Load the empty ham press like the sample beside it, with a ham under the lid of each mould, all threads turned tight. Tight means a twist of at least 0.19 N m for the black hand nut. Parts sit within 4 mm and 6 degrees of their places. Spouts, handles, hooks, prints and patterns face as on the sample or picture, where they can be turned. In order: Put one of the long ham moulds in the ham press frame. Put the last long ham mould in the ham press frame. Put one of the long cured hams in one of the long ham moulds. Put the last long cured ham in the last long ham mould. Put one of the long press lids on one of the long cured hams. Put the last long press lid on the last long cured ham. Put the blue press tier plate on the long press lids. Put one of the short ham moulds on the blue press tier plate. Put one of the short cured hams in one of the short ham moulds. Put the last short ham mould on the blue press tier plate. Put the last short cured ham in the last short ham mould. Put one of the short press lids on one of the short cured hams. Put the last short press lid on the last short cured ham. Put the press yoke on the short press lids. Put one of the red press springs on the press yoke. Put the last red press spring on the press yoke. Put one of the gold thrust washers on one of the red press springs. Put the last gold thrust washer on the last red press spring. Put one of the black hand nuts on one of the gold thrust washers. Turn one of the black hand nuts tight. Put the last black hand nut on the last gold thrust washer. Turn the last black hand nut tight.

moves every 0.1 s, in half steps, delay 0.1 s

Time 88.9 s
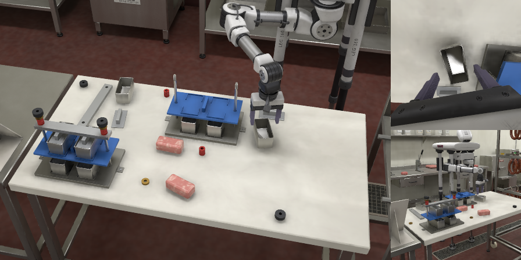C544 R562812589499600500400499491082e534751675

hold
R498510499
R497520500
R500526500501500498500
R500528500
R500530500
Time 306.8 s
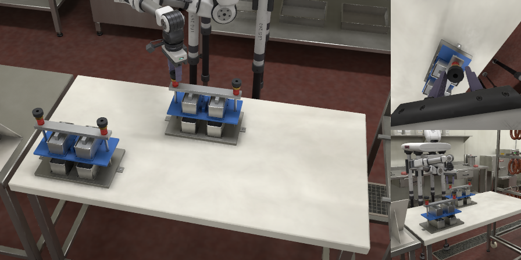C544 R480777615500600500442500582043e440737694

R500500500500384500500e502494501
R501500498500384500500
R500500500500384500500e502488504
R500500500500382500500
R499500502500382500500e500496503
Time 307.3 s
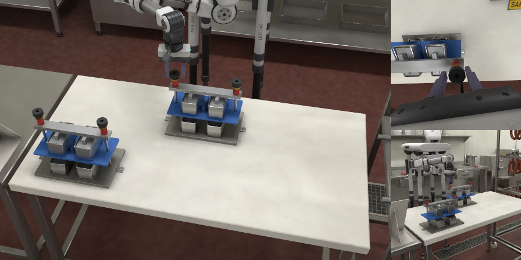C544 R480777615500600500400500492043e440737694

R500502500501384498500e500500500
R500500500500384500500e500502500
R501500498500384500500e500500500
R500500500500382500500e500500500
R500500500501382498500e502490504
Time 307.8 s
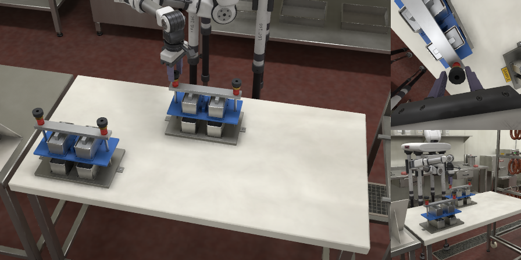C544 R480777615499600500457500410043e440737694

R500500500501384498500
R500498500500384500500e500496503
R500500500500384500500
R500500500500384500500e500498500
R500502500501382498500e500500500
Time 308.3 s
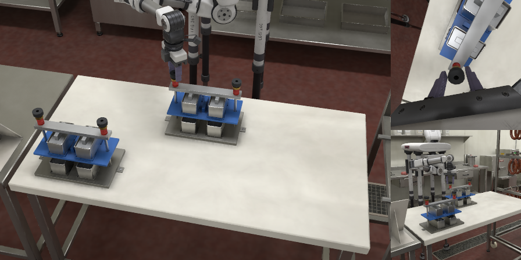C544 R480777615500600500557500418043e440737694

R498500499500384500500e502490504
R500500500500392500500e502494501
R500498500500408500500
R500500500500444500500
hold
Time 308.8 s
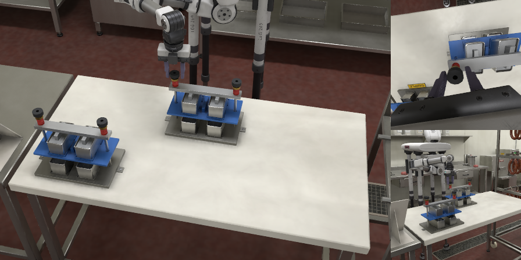C544 R480777615500600500599500490043e440737694

hold
R502500501500500500479
hold
hold
hold
hold
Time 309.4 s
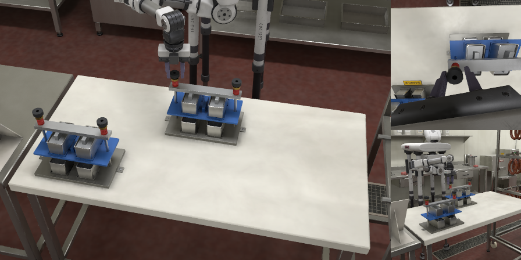C544 R480777615499600500600500499035e440738694

hold
hold
hold
R503500500500524500500
R503500500500554500500
R503500500500582500500e509468509
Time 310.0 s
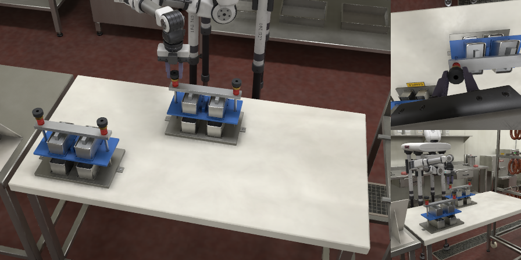C544 R479777615499600500599501488032e440737694

R503500500500600500500
R503500500500610500500
R502500501500614500500
R502500501500614500500e505482506
R502498501500612500500e502496501
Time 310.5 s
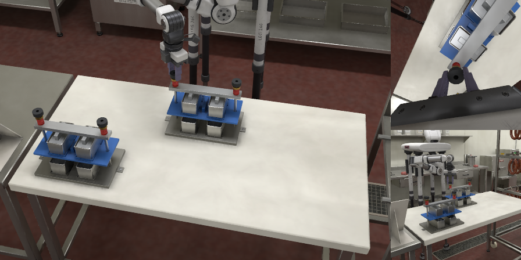C544 R480778615500600500551500414032e443728697

R502498501500612500500e498504499
R502498501500612500500e502496501
R502498501500612500500e500500500
R502498501500612500500e502496501
R500498503500612500500e498506499
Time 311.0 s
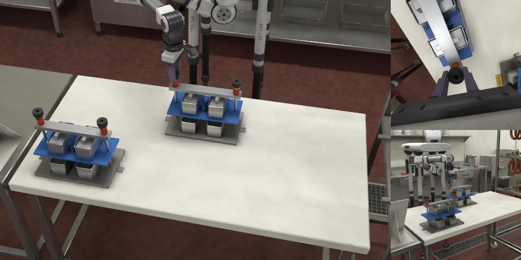C544 R480778615500600500464500407032e443728697

R500498503500612500500e499502502
R502498504500612500500e498504499
R502498504500610500500
R502498504500602500500e500500500
R502498504502590501500e498504499
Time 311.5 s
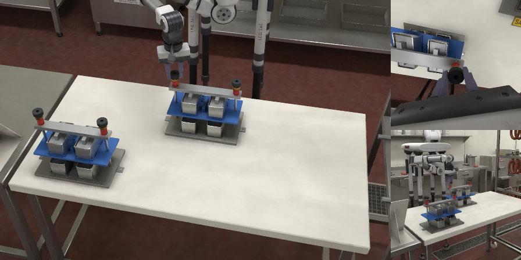C544 R480778615500600500401500489032e443728697

R502498504500568500500
R502498504500548500500
R502498504502536501500e500502497
R504498505502532501500e494520491
R505498503500532500500
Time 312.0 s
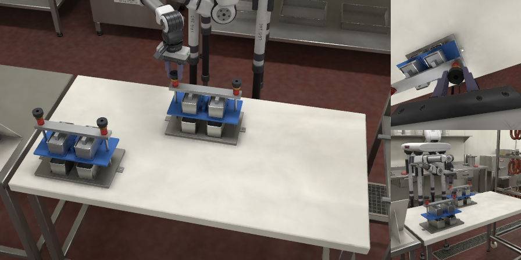C544 R479778615500600500408500539032e443727697

R505498503502534501500
R504498505502534501500
R502498504500532500500
R504498505500524500500
R505498503502518501500
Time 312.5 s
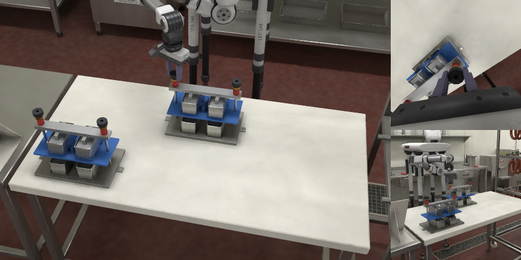C544 R479778615500600500423500564032e443727697

R502498501500492500500
hold
hold
hold
hold
R502498501500506500500
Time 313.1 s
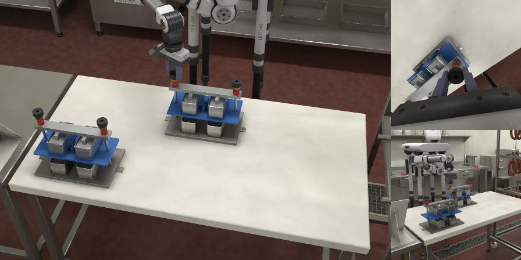C544 R479778615500600500423500563032e443727697

R502498501500516500500
hold
R502498501500506500500
hold
hold
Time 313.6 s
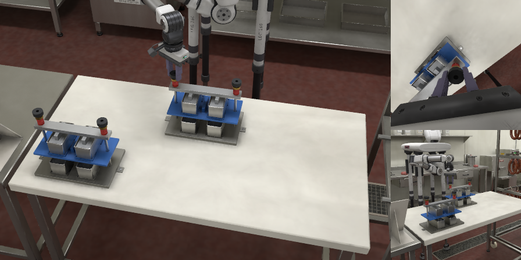C544 R479778615500600500427500569032e444726697

R502498501500500500513
hold
hold
hold
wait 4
R500486500
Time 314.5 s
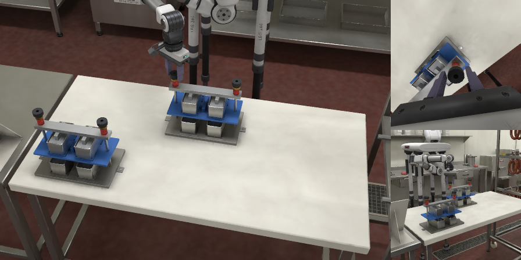C544 R480777615500600500427500569045e444726698

R499466502e502494501
R506438512e497504500
R513420524e501498506
R517416534
R520426541501500498514
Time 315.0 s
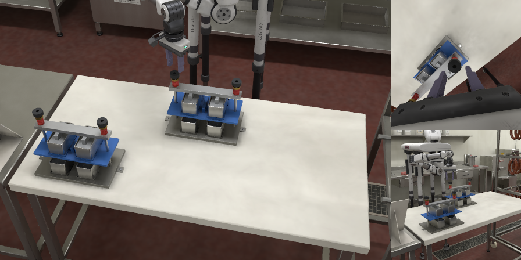C544 R481766617500600499427500569045e444726698

R517446534
R513468524
R506486512
hold
hold
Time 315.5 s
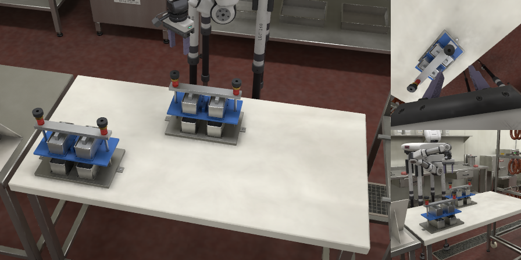C544 R484754625500600500427500569059e446720703

hold
hold
hold
hold
hold
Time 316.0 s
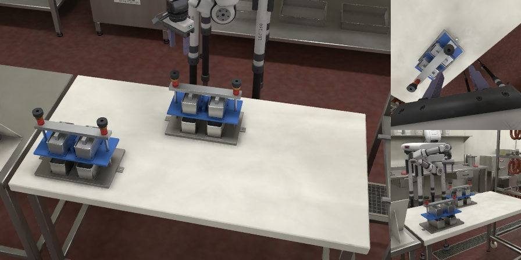C544 R484754625500600500427500569059e446720703

hold
hold
hold
hold
hold
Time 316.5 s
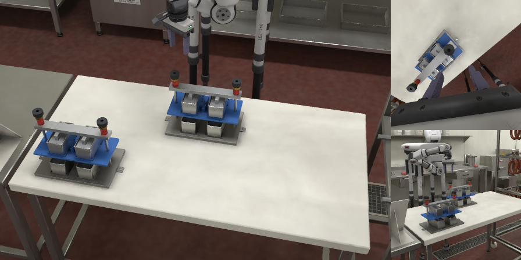C544 R484754625500600500427500569059e446720703

done
